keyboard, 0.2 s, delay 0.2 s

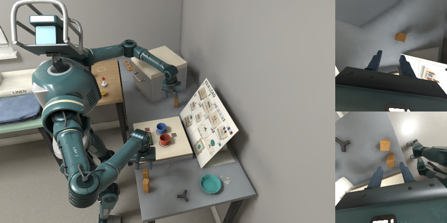R -106 914 594, 1 100 0, -100 1 -3, 47. L 27 905 1094, 3 98 19, 99 0 -17, 49. Base. Camera 1038, 0 69 73, 100 0 0

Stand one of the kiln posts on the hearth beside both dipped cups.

R> f1 L> d6 f4 w12 x3
